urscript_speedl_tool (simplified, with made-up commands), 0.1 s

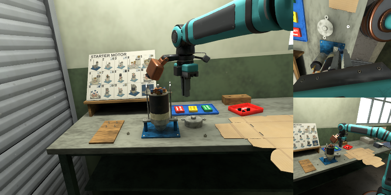R 147 195 697, 0 100 -1, 31 0 -95, 10. Camera 385, -2 28 96, 100 8 0

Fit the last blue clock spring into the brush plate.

speedl(in_tool([-0.130, -0.110, -0.176, -0.03, -0.02, 1.09]), a=5)
rq_move(254)
